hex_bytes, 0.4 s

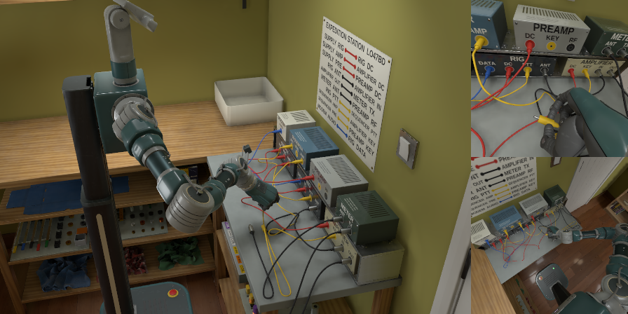R 85 948 1295, -2 91 42, 96 13 -23, 0, tips 18 35 106, 20 57 107, 6 44 63, -9 41 57, -21 40 51. Base. Camera 1031, -1 51 86, 100 1 0

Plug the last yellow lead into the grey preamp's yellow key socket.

8E89BF69871C922E7FFFF8108567B98177B77C08008008007FB8117F57FC80C7FE800800800
